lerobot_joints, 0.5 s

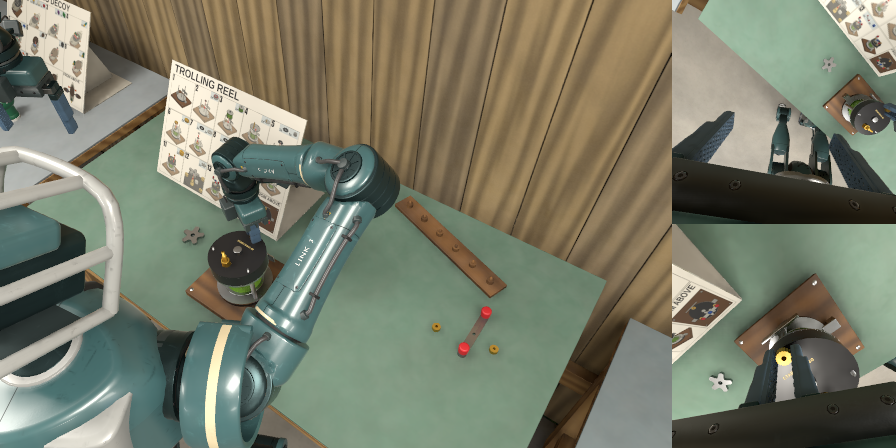R joints 121 29 -125 105 -67 68 118, 441 -130 145, 0 -1 -100, -82 -57 0, 17. L joints 147 33 -122 81 -46 102 -140, 438 208 415, -1 0 -100, 0 -100 0, 110. Torso joints 372. Base. Camera -223 -403 990, 64 9 -77, 11 -99 -3
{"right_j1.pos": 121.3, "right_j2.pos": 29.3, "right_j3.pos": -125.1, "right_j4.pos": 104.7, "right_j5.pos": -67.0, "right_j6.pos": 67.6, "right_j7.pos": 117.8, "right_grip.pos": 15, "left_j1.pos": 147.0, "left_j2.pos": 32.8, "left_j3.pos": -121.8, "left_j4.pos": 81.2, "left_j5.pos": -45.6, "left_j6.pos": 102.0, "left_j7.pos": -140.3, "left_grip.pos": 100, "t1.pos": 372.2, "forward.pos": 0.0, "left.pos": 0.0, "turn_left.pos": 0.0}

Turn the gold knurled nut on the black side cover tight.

{"right_j1.pos": 122.6, "right_j2.pos": 28.5, "right_j3.pos": -126.9, "right_j4.pos": 104.6, "right_j5.pos": -65.5, "right_j6.pos": 66.1, "right_j7.pos": 134.6, "right_grip.pos": 0, "left_j1.pos": 147.0, "left_j2.pos": 32.8, "left_j3.pos": -121.8, "left_j4.pos": 81.2, "left_j5.pos": -45.6, "left_j6.pos": 102.0, "left_j7.pos": -140.3, "left_grip.pos": 100, "t1.pos": 372.2, "forward.pos": 0.1, "left.pos": 0.0, "turn_left.pos": 0.0}
